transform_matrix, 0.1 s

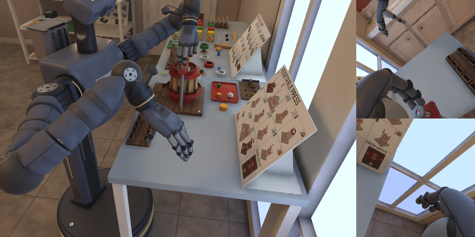R 478 -248 202, 0 0 -100, 100 0 0, 96, tips 15 -12 123, 21 106 124, 4 106 125, -13 107 122, -28 104 102. L 353 193 250, 2 -1 -100, -25 97 -1, 15, tips 15 -30 125, 24 -59 125, 6 -61 126, -10 -42 56, -22 -42 51. Base. Camera 684 -750 689, -28 76 -59, 93 37 4
right matrix: 0.001 1.000 -0.001 0.478 1.000 -0.001 0.000 -0.248 0.000 -0.001 -1.000 0.202; gripper: 0.096; thumb: 0.015 -0.012 0.123; index: 0.021 0.106 0.124; middle: 0.004 0.106 0.125; ring: -0.013 0.107 0.122; little: -0.028 0.104 0.102
left matrix: -0.967 -0.255 0.017 0.353 -0.255 0.967 -0.006 0.193 -0.015 -0.010 -1.000 0.250; gripper: 0.015; thumb: 0.015 -0.030 0.125; index: 0.024 -0.059 0.125; middle: 0.006 -0.061 0.126; ring: -0.010 -0.042 0.056; little: -0.022 -0.042 0.051
base: 0.000 0.000 0.000

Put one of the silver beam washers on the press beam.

right matrix: 0.001 1.000 -0.001 0.478 1.000 -0.001 0.000 -0.248 0.000 -0.001 -1.000 0.203
left matrix: -0.969 -0.245 0.043 0.352 -0.246 0.969 -0.016 0.191 -0.037 -0.026 -0.999 0.239; gripper: 0.001; thumb: 0.015 -0.039 0.122; index: 0.023 -0.056 0.124; middle: 0.006 -0.055 0.123; ring: -0.011 -0.042 0.056; little: -0.022 -0.042 0.050
base: 0.000 0.000 -0.001
